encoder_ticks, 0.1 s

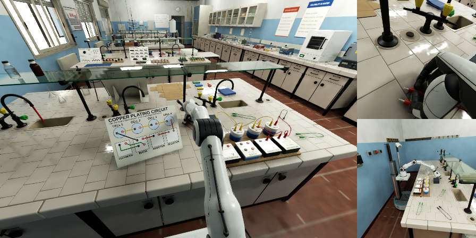R joints 6 55 57 -30 41 59, 913 -97 900, 22 30 -93, 56 -82 -13, 0, tips 25 52 154, 27 78 157, 9 63 89, -14 60 80, -31 59 72. Torso joints 516. Base. Camera 29 140 1599, 80 -15 -59, -18 -98 0
2119,2677,2699,1708,2520,2722,0,25,52,154,27,78,157,9,63,89,-14,60,80,-31,59,72,516,0,0,2048

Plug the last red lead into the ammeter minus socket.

2118,2677,2700,1706,2520,2723,0,26,60,151,28,70,152,9,63,89,-15,62,79,-30,59,73,516,0,0,2048
